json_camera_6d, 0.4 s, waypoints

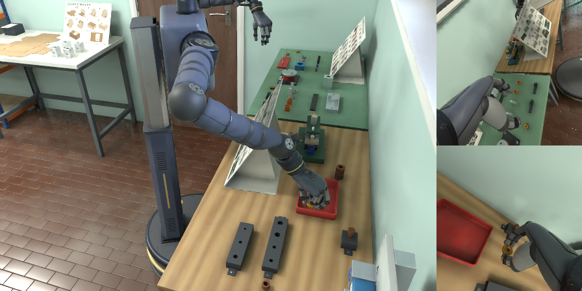R 286 176 1095, 4 83 56, 92 19 -35, 21, tips 15 29 124, 24 64 125, 6 66 125, -10 43 56, -22 42 51. L 209 -526 1783, 4 83 56, -45 -49 75, 57, tips 15 -11 124, 24 -82 125, 6 -83 126, -10 -40 66, -21 -40 59. Base. Camera 1672, -4 -83 -56
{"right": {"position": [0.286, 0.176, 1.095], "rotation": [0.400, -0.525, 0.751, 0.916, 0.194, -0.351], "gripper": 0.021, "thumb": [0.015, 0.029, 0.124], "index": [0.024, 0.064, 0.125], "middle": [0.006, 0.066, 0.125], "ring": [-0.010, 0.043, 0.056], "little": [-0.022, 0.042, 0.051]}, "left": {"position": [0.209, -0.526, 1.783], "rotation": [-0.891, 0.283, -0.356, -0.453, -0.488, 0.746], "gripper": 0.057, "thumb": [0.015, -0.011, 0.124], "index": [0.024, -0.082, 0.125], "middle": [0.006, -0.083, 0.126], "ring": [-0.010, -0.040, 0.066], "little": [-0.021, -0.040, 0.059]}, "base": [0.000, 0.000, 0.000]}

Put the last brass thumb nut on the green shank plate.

{"right": {"position": [0.320, 0.058, 1.202], "rotation": [-0.020, -0.564, 0.826, 0.999, -0.043, -0.006], "gripper": 0.007, "thumb": [0.015, 0.042, 0.121], "index": [0.023, 0.060, 0.124], "middle": [0.006, 0.059, 0.122], "ring": [-0.010, 0.043, 0.056], "little": [-0.022, 0.042, 0.051]}, "left": {"position": [0.209, -0.526, 1.783], "rotation": [-0.891, 0.284, -0.356, -0.453, -0.488, 0.746], "gripper": 0.057, "thumb": [0.015, -0.011, 0.124], "index": [0.024, -0.082, 0.125], "middle": [0.006, -0.083, 0.126], "ring": [-0.010, -0.040, 0.065], "little": [-0.021, -0.040, 0.059]}, "base": [0.000, 0.000, 0.000]}
